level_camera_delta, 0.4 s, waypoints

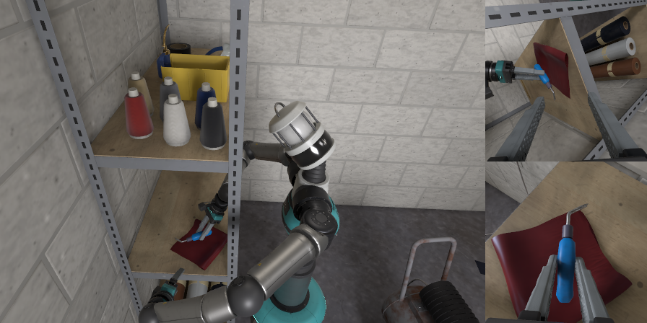R -139 1023 831, -47 86 -22, -45 -2 89, 26. L -184 950 569, 10 59 80, -30 79 -54, 64. Camera 1079, 2 61 80, 100 -4 0

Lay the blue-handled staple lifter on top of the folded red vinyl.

R501517498500499500474 L500500500
